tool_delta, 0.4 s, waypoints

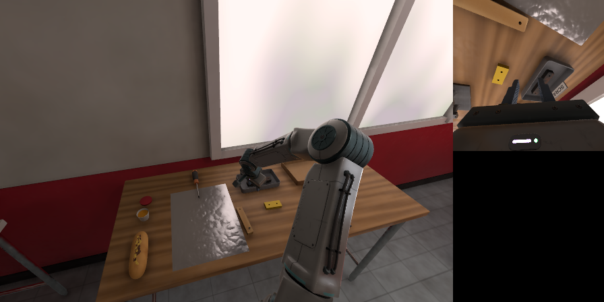R 131 652 647, 18 93 32, -69 -11 71, 39. Base. Camera 768, 0 57 82, 100 0 0

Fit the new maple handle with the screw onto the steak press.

R525486489491508571500 B500500500
